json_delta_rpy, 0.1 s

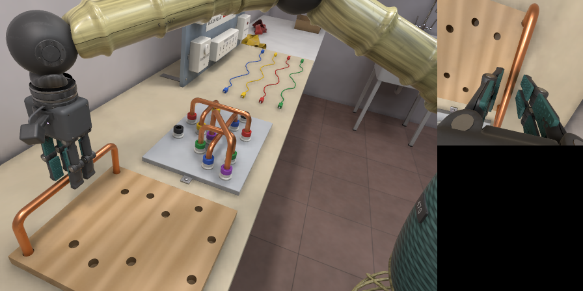R 801 240 97, 0 0 -100, 100 7 0, 34. Camera 415 516 479, 29 -76 -58, -89 -43 12

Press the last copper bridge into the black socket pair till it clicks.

{"arm": {"position": {"x": 0.4, "y": -0.4, "z": -2.0}}}
